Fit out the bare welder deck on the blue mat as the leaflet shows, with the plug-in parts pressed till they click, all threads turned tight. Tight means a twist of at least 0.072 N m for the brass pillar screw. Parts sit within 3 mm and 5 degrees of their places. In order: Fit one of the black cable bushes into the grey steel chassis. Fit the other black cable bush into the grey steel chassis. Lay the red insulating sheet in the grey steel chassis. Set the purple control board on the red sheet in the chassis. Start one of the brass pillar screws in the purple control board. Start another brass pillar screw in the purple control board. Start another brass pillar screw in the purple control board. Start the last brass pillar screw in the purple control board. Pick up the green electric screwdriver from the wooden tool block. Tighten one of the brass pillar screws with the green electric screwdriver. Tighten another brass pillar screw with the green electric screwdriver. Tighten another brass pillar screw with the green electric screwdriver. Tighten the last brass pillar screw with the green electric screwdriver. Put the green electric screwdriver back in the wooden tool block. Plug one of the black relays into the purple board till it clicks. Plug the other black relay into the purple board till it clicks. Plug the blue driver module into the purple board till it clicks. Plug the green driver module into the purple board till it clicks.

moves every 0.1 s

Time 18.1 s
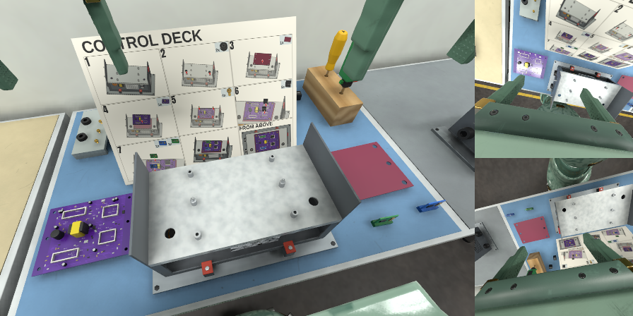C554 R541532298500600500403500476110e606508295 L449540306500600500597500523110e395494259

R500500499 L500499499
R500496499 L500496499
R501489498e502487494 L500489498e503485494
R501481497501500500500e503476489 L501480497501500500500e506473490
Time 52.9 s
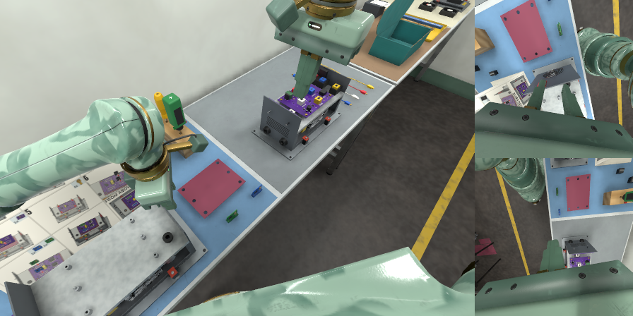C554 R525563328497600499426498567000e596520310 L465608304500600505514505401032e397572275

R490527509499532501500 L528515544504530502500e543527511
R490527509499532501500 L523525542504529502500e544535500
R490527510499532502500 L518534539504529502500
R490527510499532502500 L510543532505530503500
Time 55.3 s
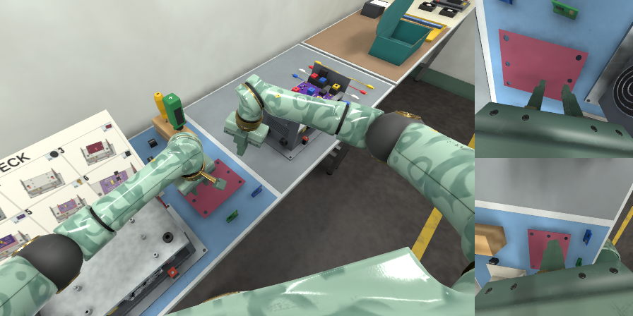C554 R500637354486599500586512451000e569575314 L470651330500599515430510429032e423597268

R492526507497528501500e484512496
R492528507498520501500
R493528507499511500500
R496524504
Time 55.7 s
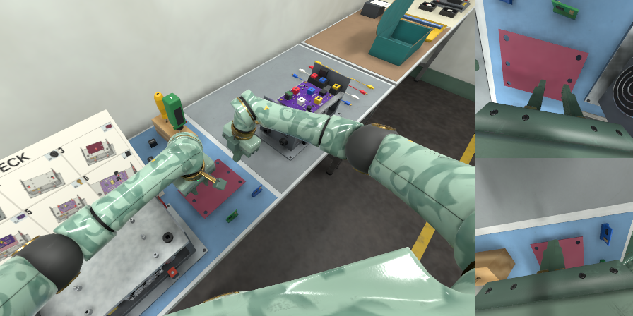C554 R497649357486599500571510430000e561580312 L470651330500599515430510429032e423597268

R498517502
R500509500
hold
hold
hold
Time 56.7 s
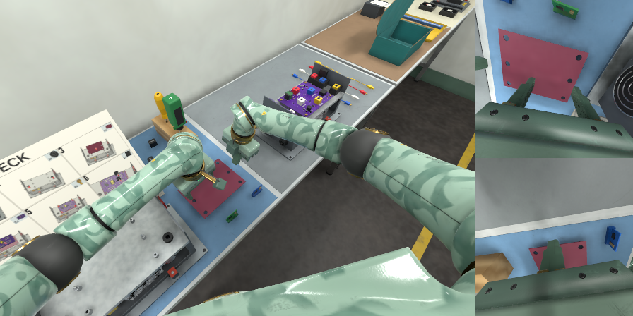C554 R497652357485599500571511430000e559582311 L470651330500599515430510429075e423597268

L500499499500500500538
hold
hold
R499500500 L501501500
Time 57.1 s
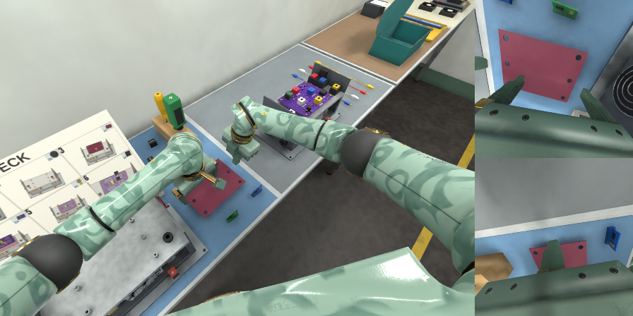C554 R497652357485599500571511430000e559582311 L470651330500599514430510429110e423597268

R497504499 L502508499500501501500
R495508498 L503516499
R496512497499500500500 L502518500500501500500
R497513497 L502516501
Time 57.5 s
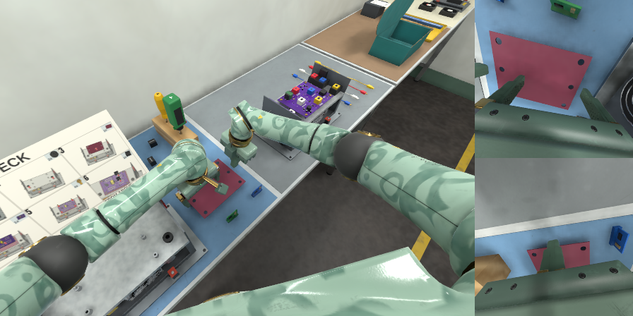C554 R495656357485599499571510430000e556583310 L471657330500599514429510431110e425598267

R498511497 L501512501
R499508498 L501507501
L501503500
hold
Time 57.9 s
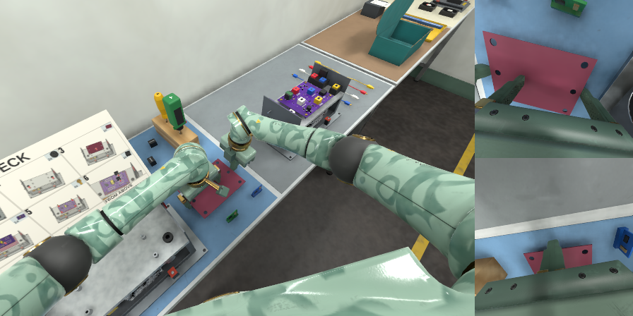C554 R495659356485599499571510430000e554585309 L471660330500599514429510431110e426598267

hold
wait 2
R500500499
R498500497 L502500502
R496500496 L504499504
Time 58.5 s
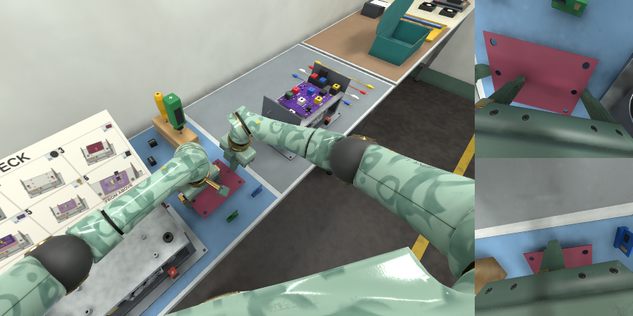C554 R495659356486599500571510430000e554585309 L471661331499599514429509430110e426598268

R495500494 L505498505
R494500493500500501500 L506498505
R493499493
R492498493 L506496504
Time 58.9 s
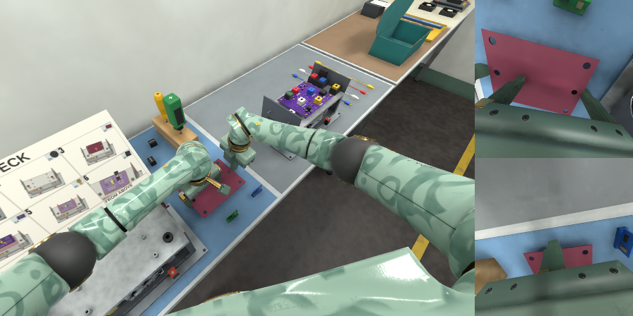C554 R495659356487599502570511429000e555585309 L471661331498599513429507430110e428597269

R492492493 L506489504
R492484493 L507481504
R492478493 L507476503
R493475492 L507472503
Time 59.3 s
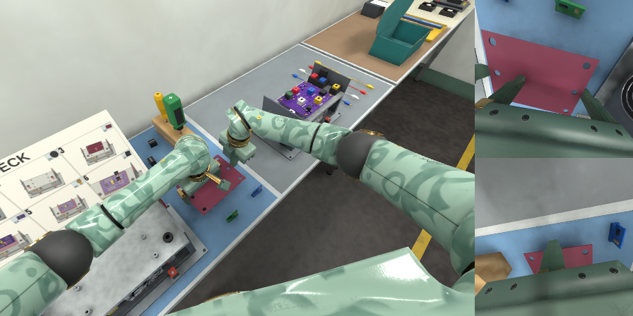C554 R495652356487599502570511429000e557583311 L471654331498599513429507430110e427597269

R492471493 L506469503
R493469493 L506467503
R493467493 L506465503
R493466493 L506463503
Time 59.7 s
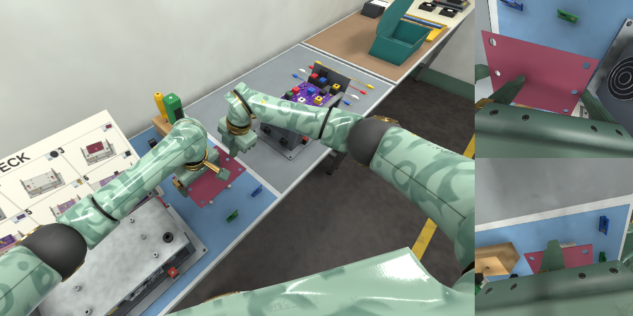C554 R495639356487599502570511430000e561578314 L472641331498599513429507430110e425594271

R493464493 L506462503
R493464493 L506462503
R493465493 L505463502
R493465493 L505463502
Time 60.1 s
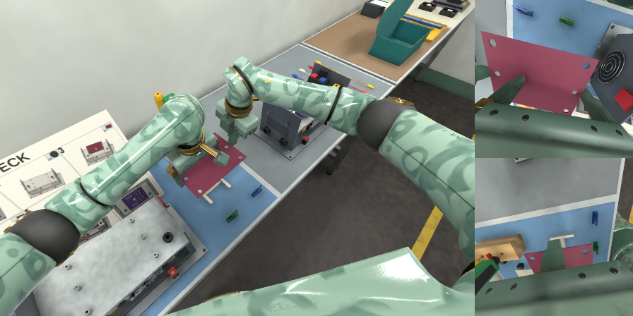C554 R495624356487599502570511430000e564570317 L472625331498599513429508430110e423589275

R494466493 L505464502
R494468493 L505466502
R494471493 L505469502
R494473493 L505471502
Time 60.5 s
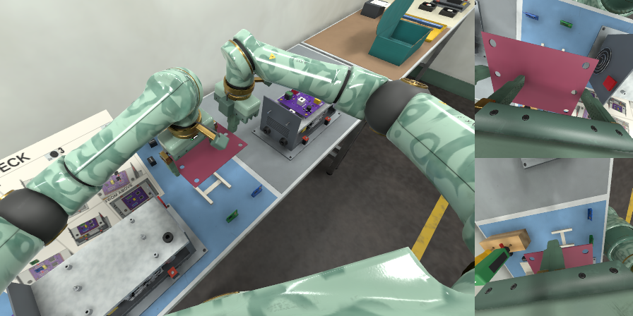C554 R495611356487599502570511430000e565563320 L472612332498599513429508430110e420581281

R494476493 L505474501
R494480493 L505479501
R494488493 L504487502
R494496493 L504494502
